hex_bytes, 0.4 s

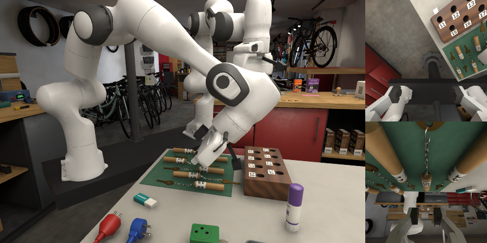R 36 256 565, -65 74 15, -22 1 -97, 24. L 254 74 773, 0 100 0, -76 0 -64, 80. Camera 326, -1 26 97, 100 2 0

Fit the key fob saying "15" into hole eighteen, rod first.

8528048507DB7FA7FBB3A800800800800800800000
